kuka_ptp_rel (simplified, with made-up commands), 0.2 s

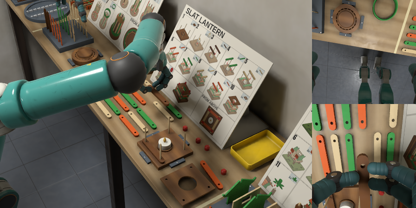R joints 130 69 -99 89 108 -80 52, 573 -225 102, 0 0 -100, 99 -12 0, 10, tips 0 -15 129, 12 12 131, -12 13 130. L joints 136 61 -75 91 -67 104 -27, 509 130 263, 0 0 -100, 0 -100 0, 126, tips 0 75 145, 12 -74 147, -12 -74 147. Torso joints 360. Base. Camera -110 -1078 953, 49 60 -64, 77 -63 0

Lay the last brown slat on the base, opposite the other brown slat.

R: PTP_REL {A1 -0.39, A2 6.48, A3 -0.01, A4 0.45, A5 -0.33, A6 -1.56, A7 -5.80}
R: GRIP(0.0)
R: SET_thumb({thumb_x 0.0, thumb_y -0.5, thumb_z 1.1})
L: PTP_REL {A1 -0.05, A2 0.15, A3 0.02, A4 0.11, A5 0.01, A6 -0.04, A7 -0.05}
